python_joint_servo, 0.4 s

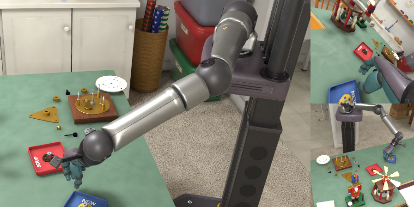R joints -77 97 -64 43 35 71 102, 489 439 58, 0 -2 -100, 61 -79 1, 24, tips 15 27 124, 24 66 125, 7 66 126, -10 40 66, -22 39 60. Torso joints 848. Base. Camera 260 1416 977, 2 -84 -54, -99 -9 11
arm.servo_j([-1.336, 1.693, -1.120, 0.757, 0.615, 1.236, 1.772])
arm.gripper.move(0.024)
arm.move_thumb(0.015, 0.027, 0.124)
arm.move_index(0.024, 0.066, 0.125)
arm.move_middle(0.007, 0.066, 0.126)
arm.move_ring(-0.010, 0.040, 0.066)
arm.move_little(-0.022, 0.039, 0.060)
torso.move(0.848)
base.move(0.000, 0.000, 0.000)

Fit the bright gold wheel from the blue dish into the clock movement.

arm.servo_j([-1.369, 1.731, -1.114, 0.588, 0.601, 1.320, 1.886])
arm.move_little(-0.021, 0.039, 0.060)
